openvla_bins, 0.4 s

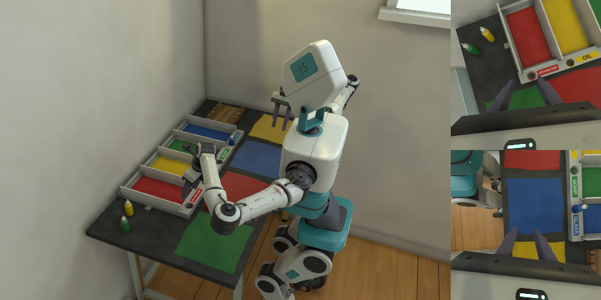R 270 -120 1982, -16 90 40, -83 -34 43, 46. L -148 168 1608, -30 64 71, 55 -49 68, 64. Base. Camera 2058, 1 -80 -60

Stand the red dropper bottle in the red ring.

128 128 128 128 128 128 91 139 128 133 128 122 124 122 128 128 128
